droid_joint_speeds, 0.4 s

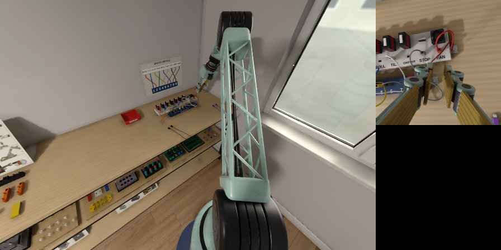R joints 41 57 66 25 49 -39, 898 -611 140, 36 11 -93, -26 -94 -22, 20. Torso joints 166. Base. Camera 47 160 752, 59 -44 -68, -60 -80 0

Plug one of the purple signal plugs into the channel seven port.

[0.31, 0.04, 0.12, 0.80, 0.35, 0.88, 0.89, 0.000, 0.000, 0.000, 0.000]
